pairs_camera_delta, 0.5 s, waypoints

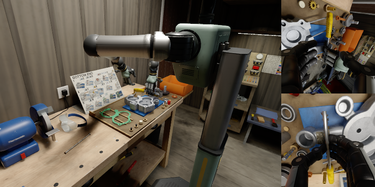R 92 -17 1323, -4 91 40, -60 30 -74, 1, tips 0 -10 143, 23 8 146, 0 8 146, -23 8 146. L -61 -108 1227, 40 44 80, 36 -88 31, 49, tips 0 35 145, 23 -33 147, 0 -33 147, -23 -33 147. Base. Camera 632, 4 -91 -40

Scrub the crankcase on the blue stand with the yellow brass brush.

R: position x=+25 y=+11 z=-16 rotation rx=-0.1 ry=+0.2 rz=-0.5 grip=-1 thumb thumb_x=+0 thumb_y=+27 thumb_z=-16 index index_x=+0 index_y=-17 index_z=-8 middle middle_x=+0 middle_y=-16 middle_z=-7 ring ring_x=+0 ring_y=-17 ring_z=-8 | L: position x=-1 y=+0 z=+1 rotation rx=+0.2 ry=+0.1 rz=+0.3 grip=+1 thumb thumb_x=+0 thumb_y=+0 thumb_z=+0 index index_x=+0 index_y=+0 index_z=+0 middle middle_x=+0 middle_y=+0 middle_z=+0 ring ring_x=+0 ring_y=+0 ring_z=+0 | base forward=+0 left=+0 turn_left=+0.0
